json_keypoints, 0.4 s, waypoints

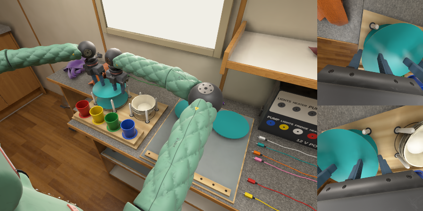R 724 269 120, 0 8 -100, 0 -100 -8, 45. L 723 415 121, 0 -8 -100, 0 -100 8, 45. Base. Camera 137 -334 765, 62 37 -69, 49 -87 -3
{"right": {"points": [723.6, 259.9, 239.9, 723.6, 301.4, 122.7, 723.7, 236.9, 117.8]}, "left": {"points": [723.2, 424.3, 241.1, 723.2, 382.3, 124.1, 723.3, 447.5, 118.9]}, "base": [0.0, 0.0, 0.000]}

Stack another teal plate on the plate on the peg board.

{"right": {"points": [722.6, 260.4, 229.1, 722.6, 302.4, 112.3, 722.8, 239.1, 106.8]}, "left": {"points": [722.2, 421.3, 230.0, 722.1, 378.7, 113.3, 722.3, 442.7, 107.7]}}
